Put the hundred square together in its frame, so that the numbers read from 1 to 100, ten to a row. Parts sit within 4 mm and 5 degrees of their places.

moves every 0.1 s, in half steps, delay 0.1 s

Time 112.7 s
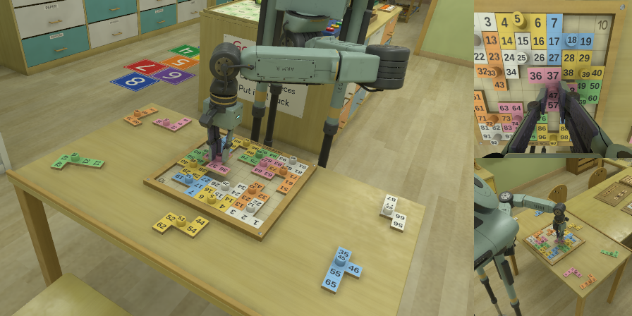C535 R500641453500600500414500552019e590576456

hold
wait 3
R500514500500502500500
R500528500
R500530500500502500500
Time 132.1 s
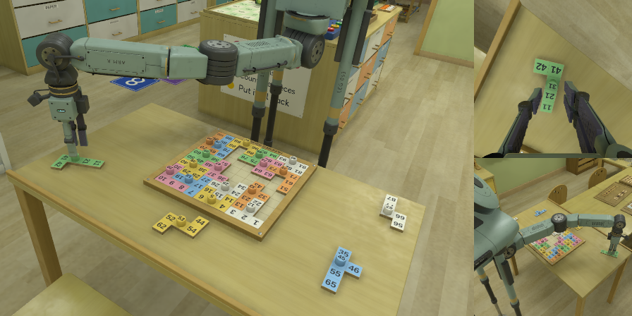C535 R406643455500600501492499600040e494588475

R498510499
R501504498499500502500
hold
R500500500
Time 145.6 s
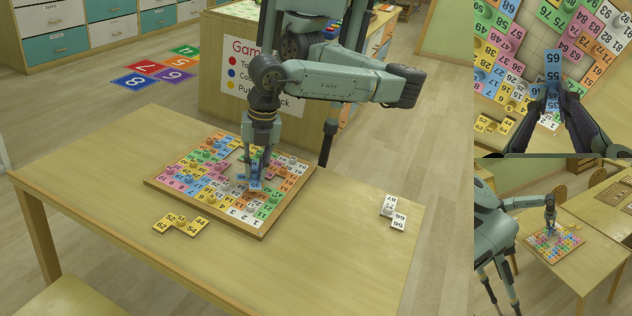C535 R521639435500600500600500496019e606590462

R461502545502564501500
R468502538500554500500
R477508527500538500500
R486512519500524500500
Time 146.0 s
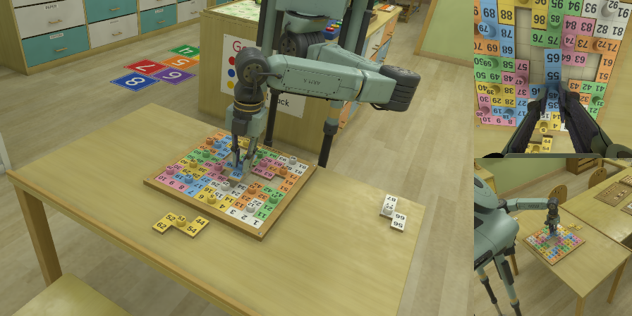C535 R513639443500600500589500455019e602590460

R493510508502512501500
hold
hold
hold
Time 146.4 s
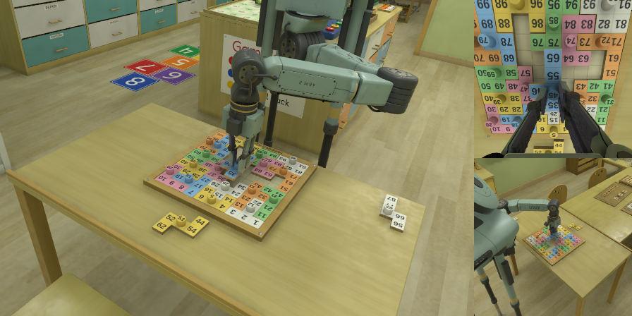C535 R512641445500600500586500448019e600591459

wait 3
R500516500
R501528498
R501532498
R500522500
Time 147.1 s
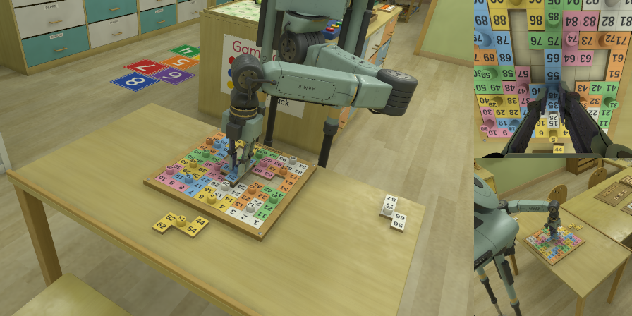C535 R512644445500600501586500448019e601593459

R500516500
R500514500
hold
hold
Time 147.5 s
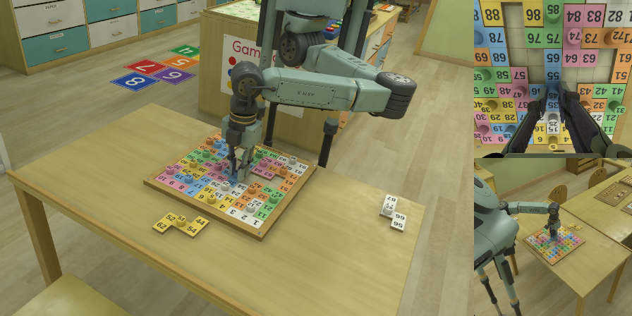C535 R512648445500600500586500448019e601595459

hold
R500500500500502500521
hold
hold
hold
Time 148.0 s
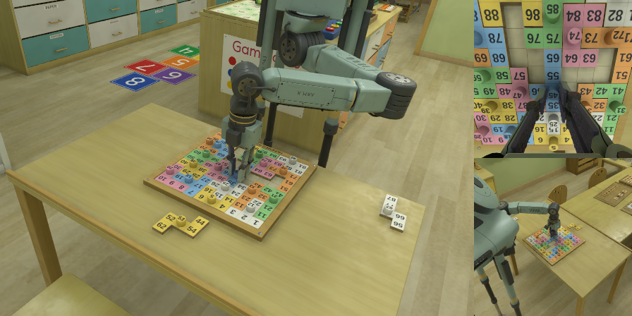C535 R512648445500600500585500448028e601595459

hold
hold
R500494500
R500482500
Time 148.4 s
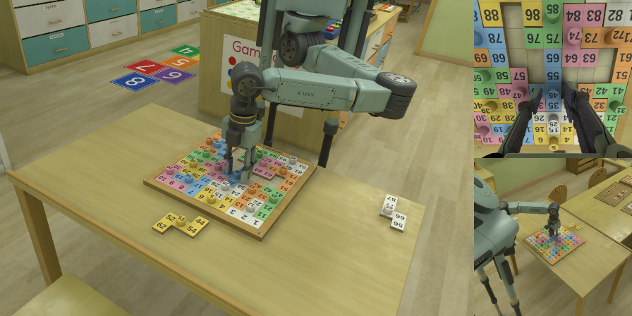C535 R512648445500600500585500448040e601595459

R497474495500494500500
R489472486500488500500
R478480468500474500500
R463490449500458500500
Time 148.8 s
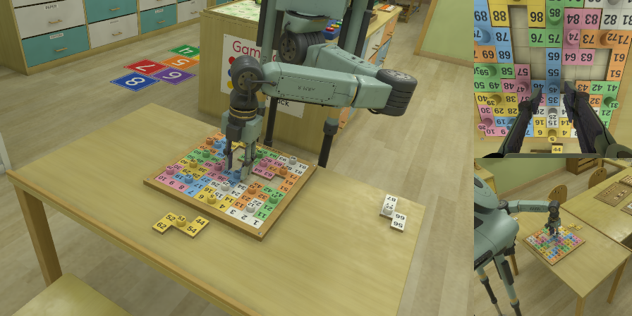C535 R511643443500600500587500451040e600592458

R452498431498444499500
R444502421498434499500e431500471
R443502418498432499500e428500474
R443502418500430500500
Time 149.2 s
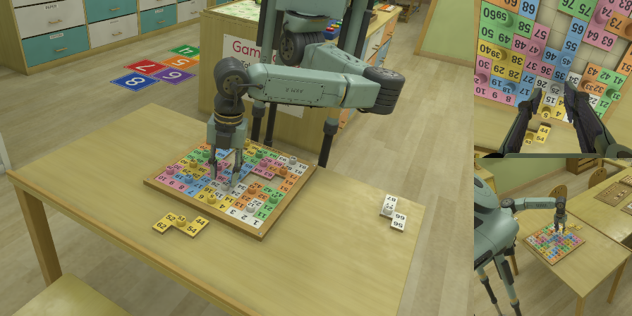C535 R502642431501600500599500486040e589591454

R440502415498428501500
R440496413498430501500
R444500421498434501500
R450502429498440499500
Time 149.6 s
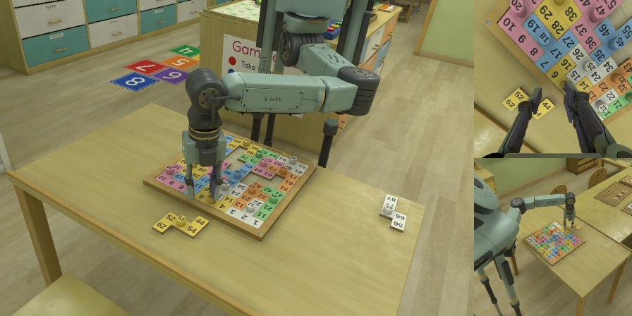C535 R489642411500600501591499540040e568589449

R464508447498456499500
R476510463498470501500
R487514479498484501500
R495512490
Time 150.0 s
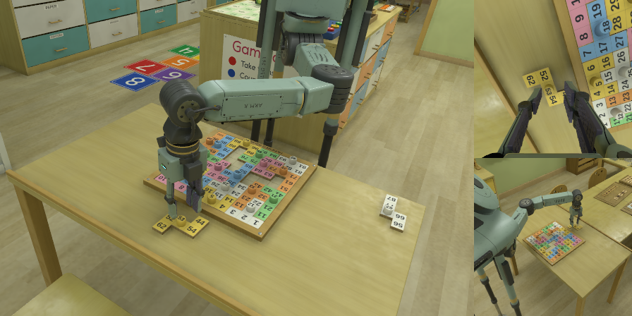C535 R482643402500600501576499565040e558590448

R499508498498498499500
R500504500
hold
hold
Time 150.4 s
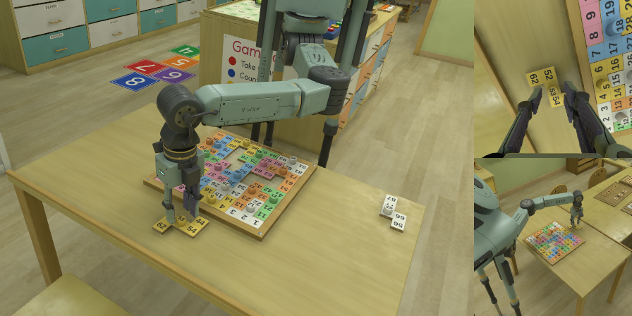C535 R481645401500600500575500566040e558590448

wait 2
R501516498500498500473
R501532498
R502528499500498500500
hold
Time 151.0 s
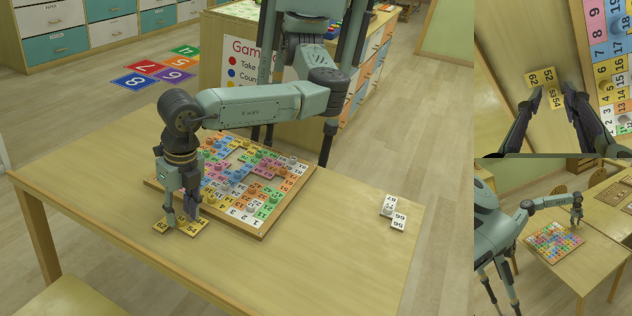C535 R481648401500600500574500567040e558591448

hold
hold
hold
R500496500
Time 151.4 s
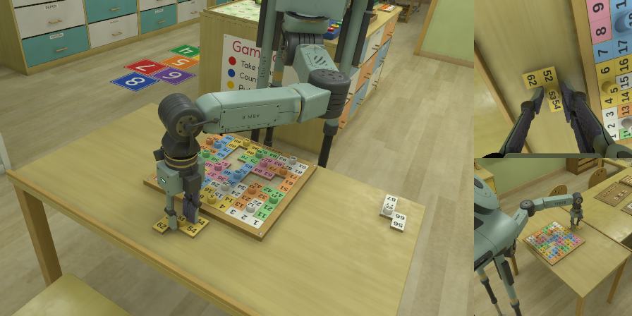C535 R482649401500600500574500567030e558592448

R500484500
R500468500500498500500
R503456503500492500500
R510452509500482500493
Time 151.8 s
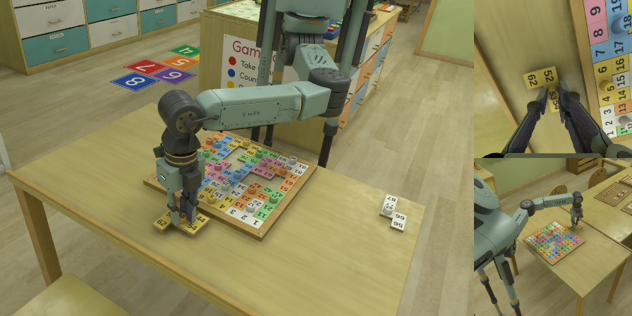C535 R482645401500600500573500568019e558589448

R520464516500464500500
R528480525500448500500
R534492531500434500504
R536498534500430500500e551502505
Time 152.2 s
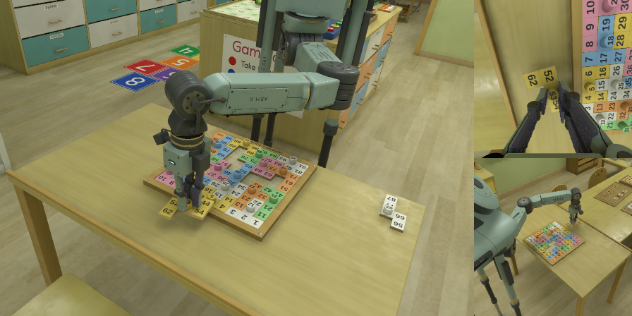C535 R485639404500600500556500583018e563587449

R538500534502428499500e550506507
R538502534502426499500
R538502534502426501500
R538500534500424500500
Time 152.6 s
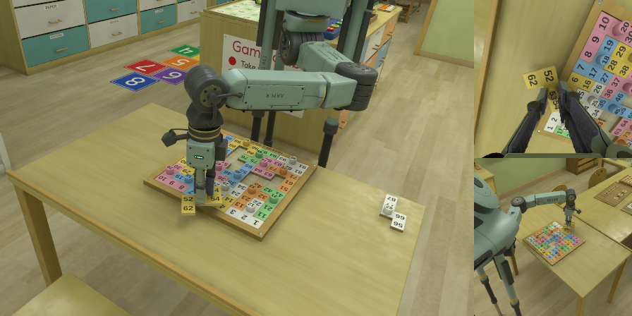C535 R493639411500600500509500600018e574587450

R538498534500426500500
R538498534501428498500
R539500537502426499500
R538500534502426501500
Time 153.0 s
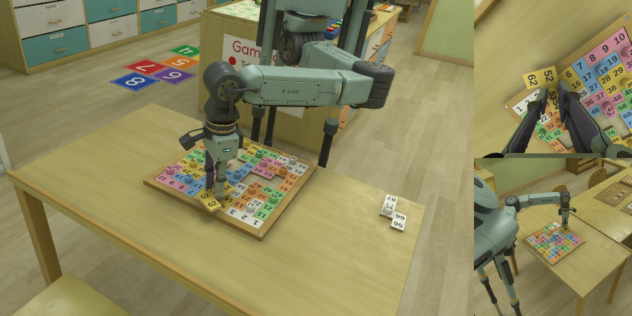C535 R501639418500600499457501590018e584586452

R538500534500424500500
R536500534500426500500e539502516
R537500536502426501500e542502519
R538500534502428501500
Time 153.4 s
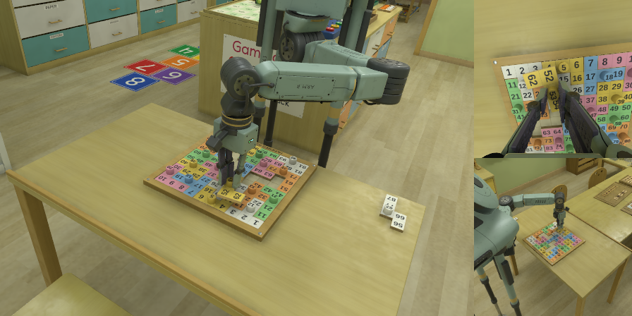C535 R509639425500600499417500556018e593585456

R540500535501426498500
R538500534501426498500
R538500534500426500500
R538500534502426501500
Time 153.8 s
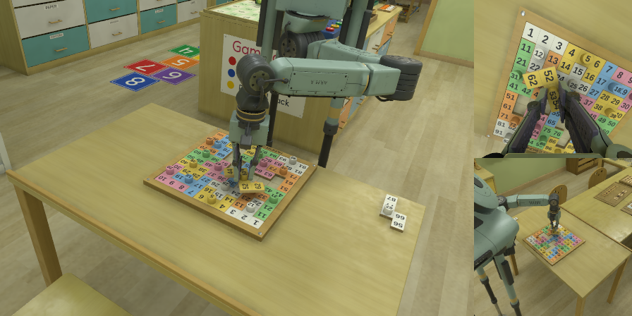C535 R516639432500600499400500507018e602583461

R538498534502428501500
R536500534500428500500e538494528
R533500531501434498500
R527504527502444499500
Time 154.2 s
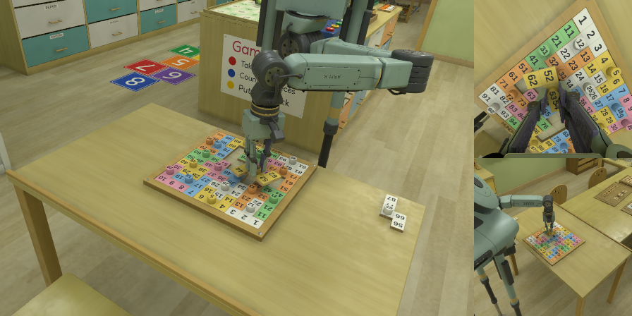C535 R525639440500600499412499452018e612581468

R521508519502460501500
R514512510500476500500
R505510504500488500500
hold
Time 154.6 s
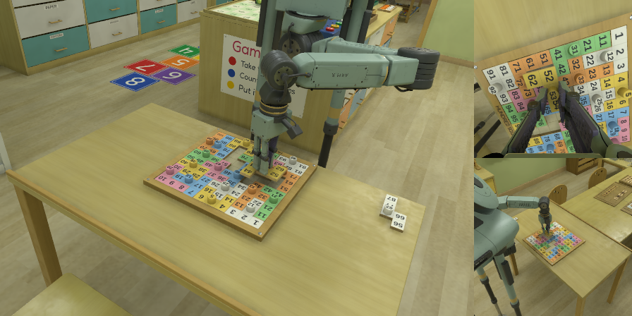C535 R529640444500600500427500432018e615581470

R500500500
hold
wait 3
R500514500
R500528500
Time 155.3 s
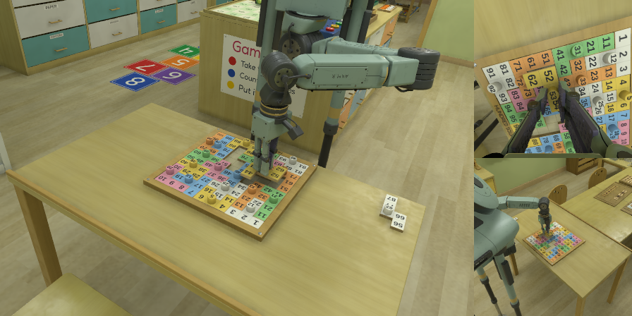C535 R529641444500600500428500430018e616581470

R500530500
R500522500
R499516502
R499514502
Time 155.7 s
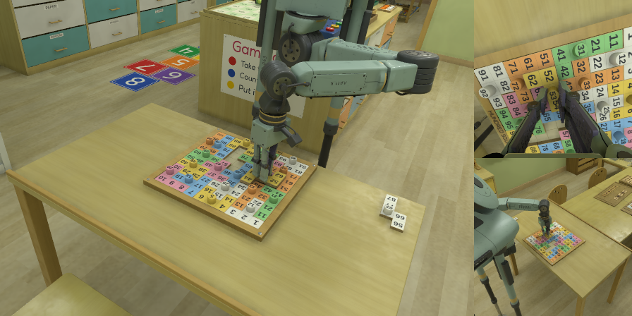C535 R529646444500600500428500430018e616583470

R500510500
hold
hold
R500500500500500500521
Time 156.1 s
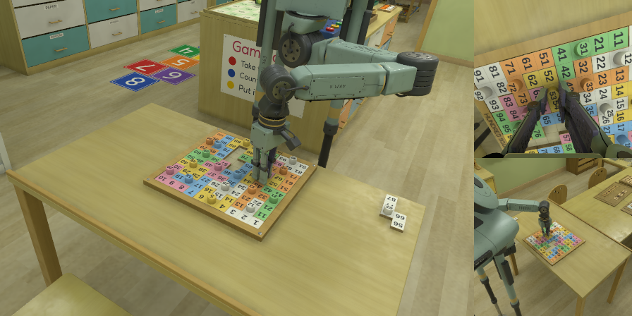C535 R529648444500600500428500430018e616584470

hold
hold
hold
hold
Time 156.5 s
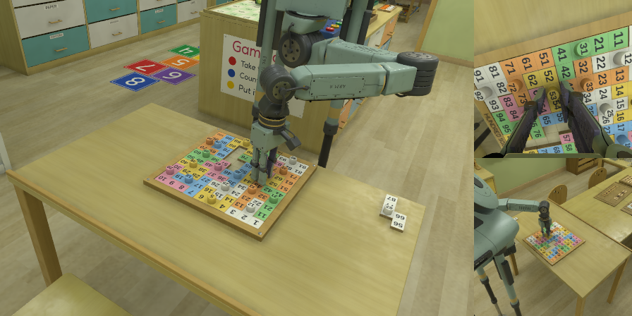C535 R529648444500600500428500430030e616584470

hold
R500498500
R500488500
R502476499
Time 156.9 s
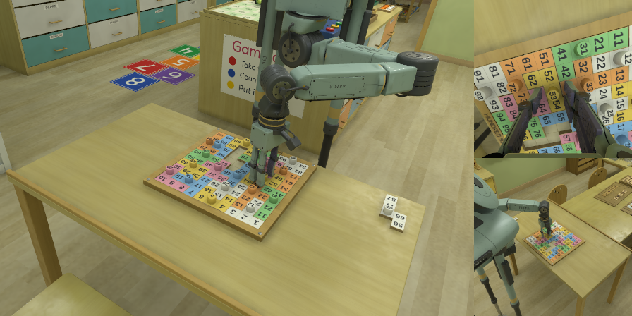C535 R529648444500600500428500430040e616584470

R512472495500504500500
R525476493500512500500
R550484486500524500500
R575494479500536500500
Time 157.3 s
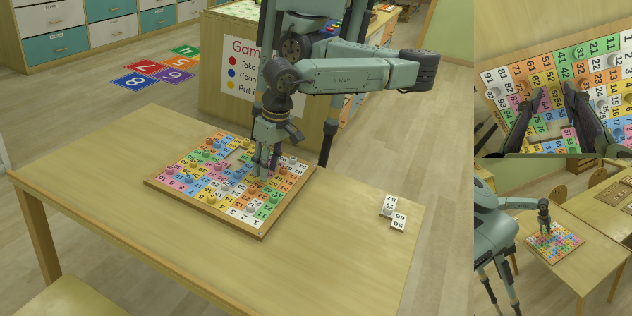C535 R531643443500600500426500433040e617582472

R592500471500544500500e553518553
R597500469500548500500e550522555
R603500468501550498500e548522556
R602500472501550498500e540516554
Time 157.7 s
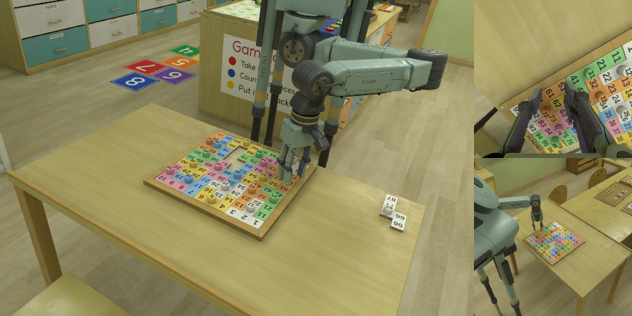C535 R549642437499600500409499458040e628585482

R603502470500552500500
R603500468500552500500
R601500470500550500500
R601500470499550498500
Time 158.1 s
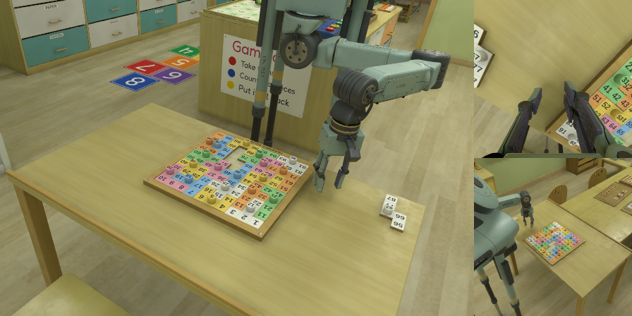C535 R570642431499600500400499492040e636588493

R603500468499552498500
R601500470500550500500
R592502473500544500500
R578504477498538499500
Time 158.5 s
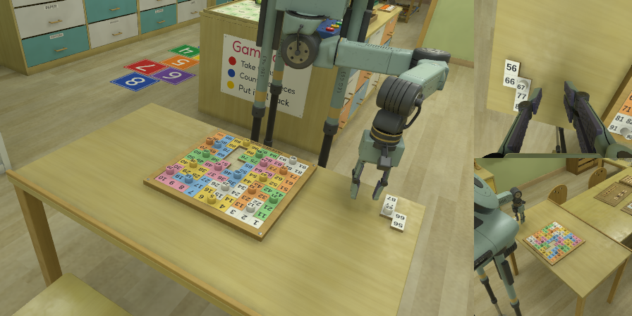C535 R591642424500600500404499528040e639589500

R553506485499528498500
R532510491501518498500
R514512494
R505510497
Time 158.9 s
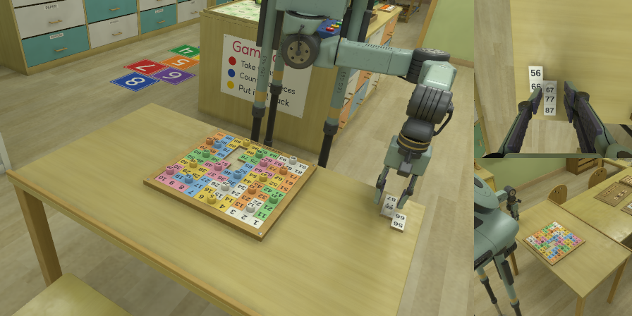C535 R604644421500600501412500548040e641591502

R500506500498500499500
hold
hold
hold
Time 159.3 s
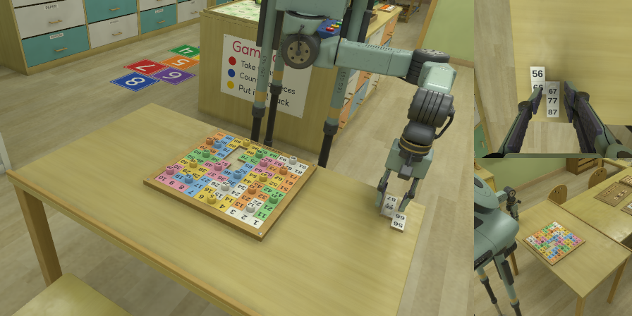C535 R604645421500600500412500548040e641591503

hold
R500518500500500500473
R501532502
R501528502
hold
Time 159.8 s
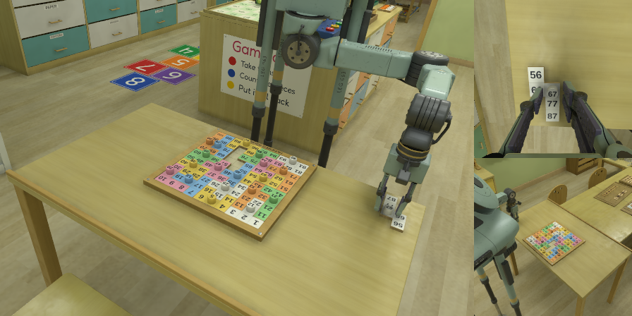C535 R604649421500600500412500548032e641593503

hold
hold
hold
R500496500500500500492
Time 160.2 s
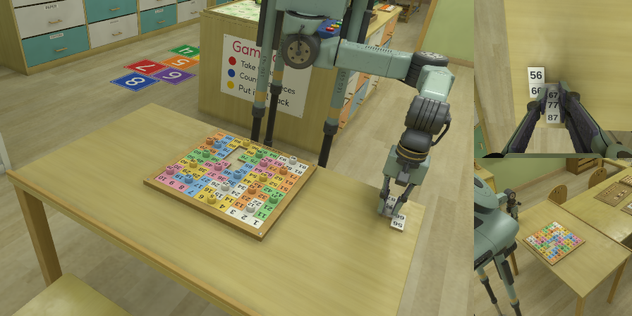C535 R604649421500600500412500548019e641593503

R500484500
R498470499
R488456505
R474452511
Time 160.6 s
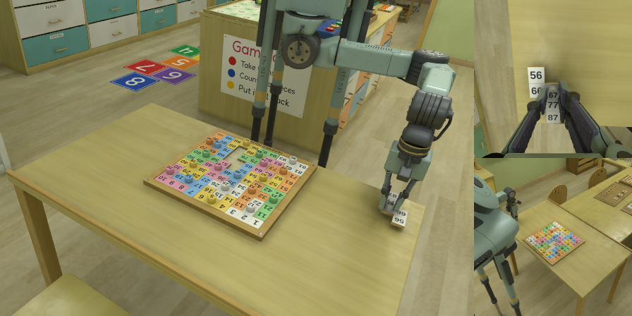C535 R603644421500600500412500548019e641590503

R447464524
R425480534e495494490
R408494541502502501500e493502483
R399498545
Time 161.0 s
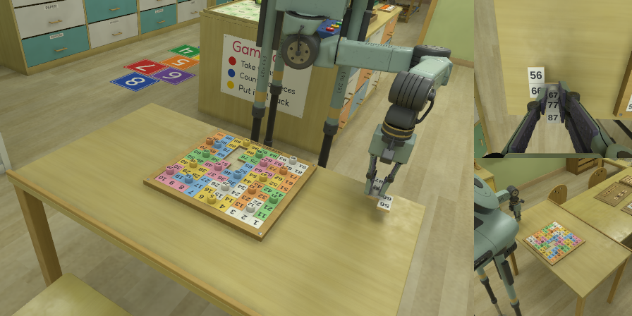C535 R592639426501600500412501548019e640588502

R396500546
R396502546
R396500546499502502500
R396500546
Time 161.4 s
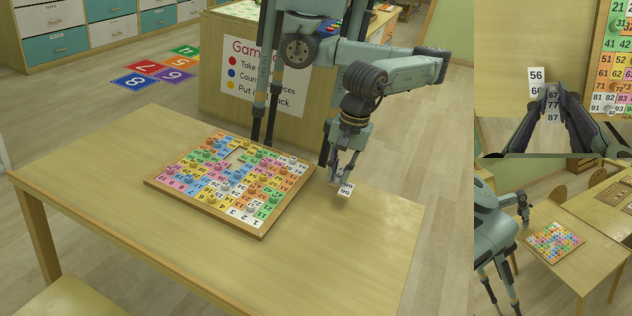C535 R568638437501600500413501549019e637586495

R398500547502502501500
R397500544502502501500
R394500546e456496437
R396500546499502502500
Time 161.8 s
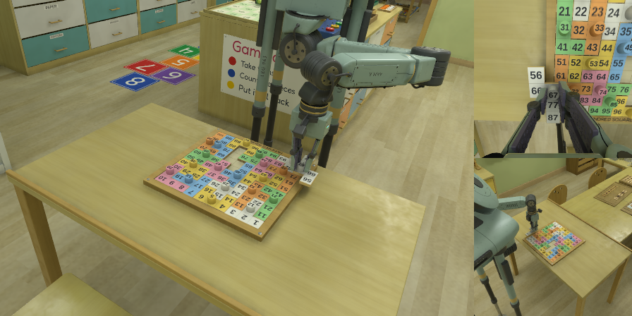C535 R547638447501600500413501550019e629584484

R396500548
R396500546502502501500
R394500546502502501500
R396500546
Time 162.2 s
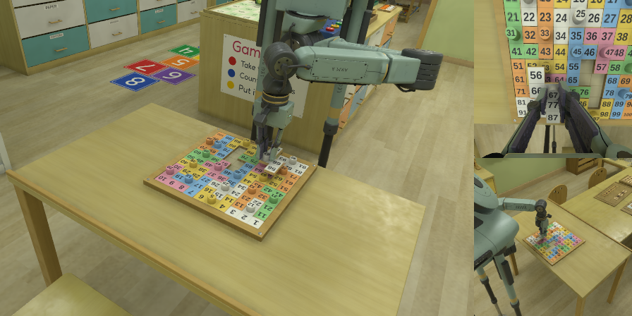C535 R528639456501600500414501551019e619582473

R408502541499502502500
R423504535e430500454
R444508525e447506467
R466512515
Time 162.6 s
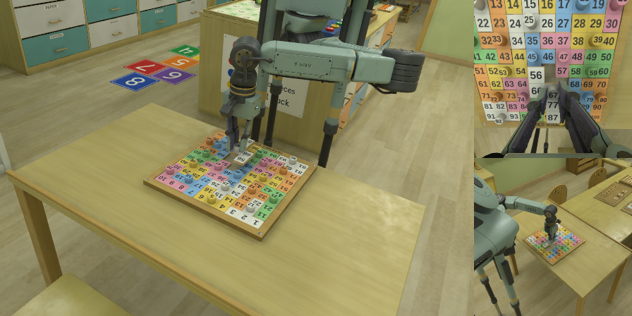C535 R510639464500600500415500552019e602579461

hold
R496504501
hold
hold
hold
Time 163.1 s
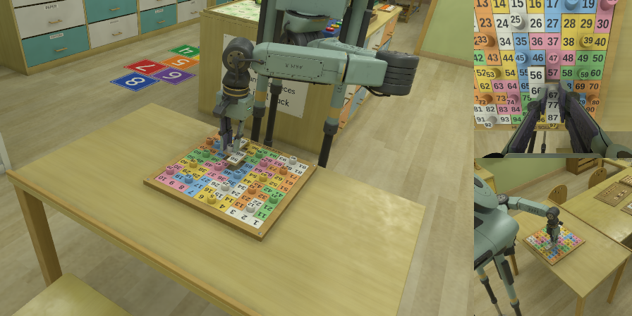C535 R507641465500600500415500552019e598580458

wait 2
R502514501
R501528502
R499530502
R499522502
R500516500
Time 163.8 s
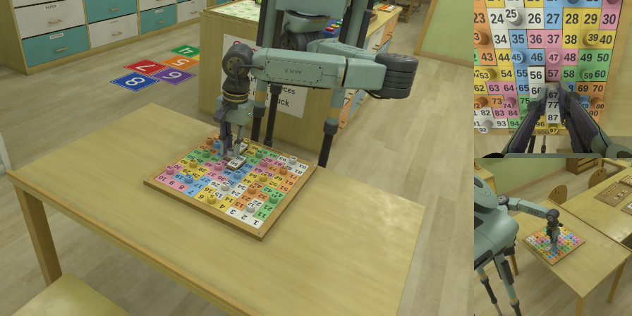C535 R507645466500600500415500552019e598582458

R500514500
hold
hold
hold
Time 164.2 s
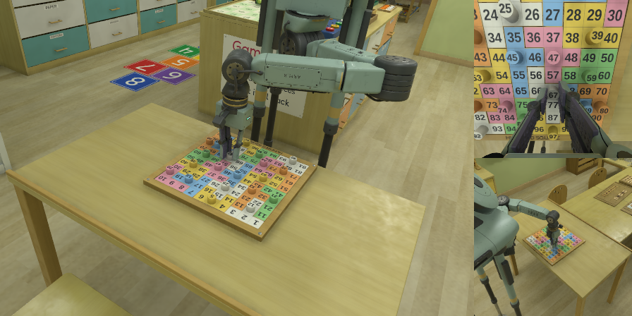C535 R507648466500600500415500552019e598583458

R500502500500500500521
hold
hold
hold
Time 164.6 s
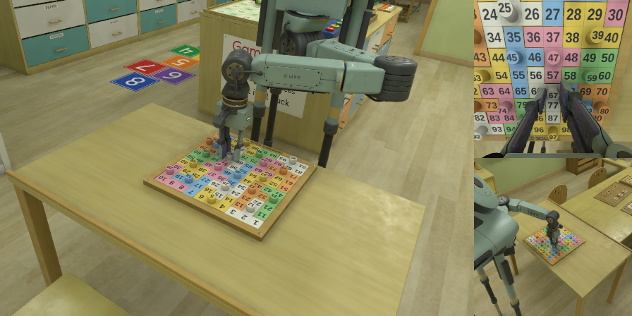C535 R507648466500600500415500552032e598584458

hold
hold
R500492500
R500480500
